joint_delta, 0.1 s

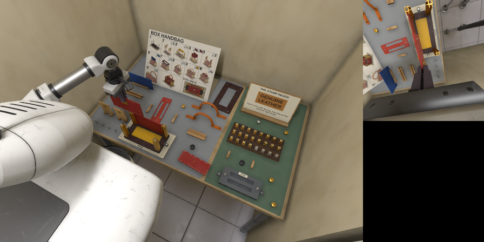R joints -98 104 73 121 69 96 64, 560 222 261, 0 0 -100, -100 0 0, 3. Torso joints 673. Base. Camera 142 -304 1007, 47 27 -84, 44 -89 -4

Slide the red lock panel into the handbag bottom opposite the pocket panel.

R474513453587446492428497 B500500500
